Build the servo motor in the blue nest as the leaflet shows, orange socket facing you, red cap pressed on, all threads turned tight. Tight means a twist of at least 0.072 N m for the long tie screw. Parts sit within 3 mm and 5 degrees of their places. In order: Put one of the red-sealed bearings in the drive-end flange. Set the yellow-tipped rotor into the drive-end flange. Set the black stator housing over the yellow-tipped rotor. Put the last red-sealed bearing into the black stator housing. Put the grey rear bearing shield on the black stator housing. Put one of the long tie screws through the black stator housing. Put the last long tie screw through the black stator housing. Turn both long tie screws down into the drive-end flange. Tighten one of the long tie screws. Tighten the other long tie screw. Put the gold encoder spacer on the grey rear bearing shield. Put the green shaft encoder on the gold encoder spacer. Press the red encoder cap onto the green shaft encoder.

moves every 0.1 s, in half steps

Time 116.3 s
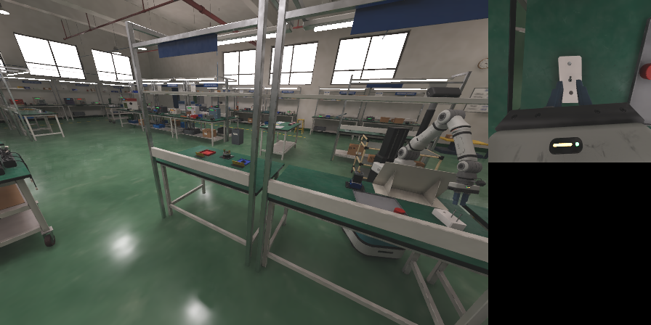C522 R831641456494597476403500525025e851518535

R499514497
R498530493
R499538491
R499536491
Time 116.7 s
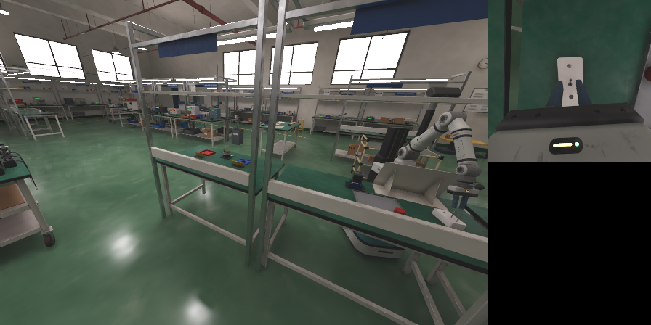C522 R831647454494597476403500525025e851521532

R497528495
R499516497
R499506497
hold
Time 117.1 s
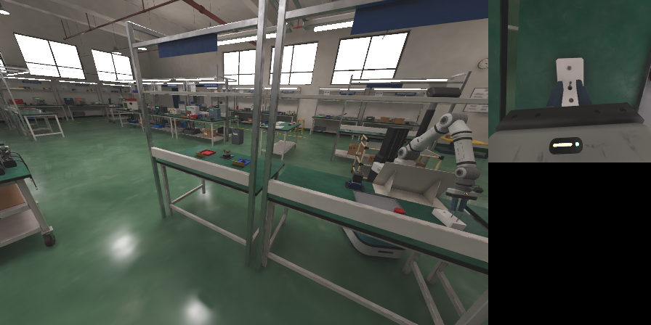C522 R831650453494597476403500525025e850523529

R500500500
hold
R500500500500500500475
hold
hold
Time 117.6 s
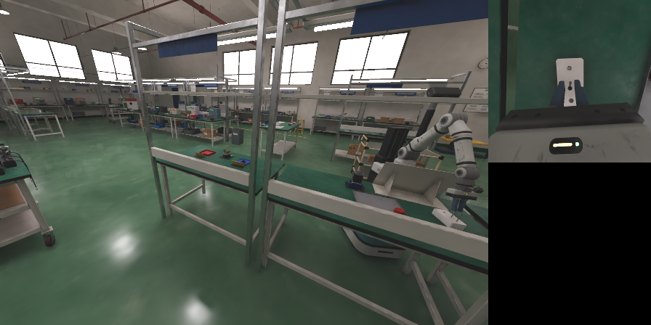C522 R831650453494597476403500525014e850523528

hold
hold
hold
R499494502
R501474503
